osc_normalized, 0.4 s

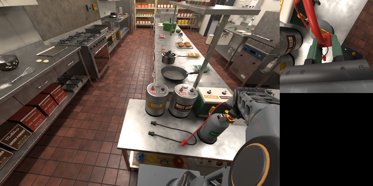R 382 -253 1118, 33 -46 -83, -81 -59 0, 24. Base. Camera 23 176 1528, 74 8 -67, 11 -99 0

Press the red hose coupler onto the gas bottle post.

[0.010, -0.007, -0.057, 0.000, 0.000, 0.000, 1.00, 0.000, 0.000, 0.000]
